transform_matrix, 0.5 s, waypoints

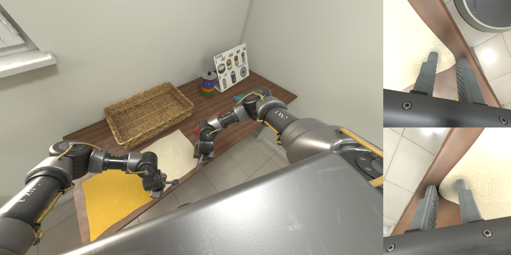R 397 -186 13, 1 2 -100, 46 89 2, 26. L 313 76 13, 2 -1 -100, -89 46 -3, 25. Base. Camera 118 -24 786, 56 -19 -81, -32 -95 0
right matrix: -0.890 0.455 0.013 0.397 0.456 0.890 0.019 -0.186 -0.003 0.023 -1.000 0.013; gripper: 0.026
left matrix: -0.456 -0.890 0.023 0.313 -0.890 0.456 -0.011 0.076 0.000 -0.025 -1.000 0.013; gripper: 0.025
base: 0.000 0.000 0.000

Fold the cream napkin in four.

right matrix: -0.890 0.455 0.008 0.401 0.455 0.890 0.017 -0.179 0.000 0.019 -1.000 0.011; gripper: 0.016
left matrix: -0.456 -0.890 0.012 0.320 -0.890 0.456 -0.009 0.073 0.002 -0.014 -1.000 0.010; gripper: 0.017
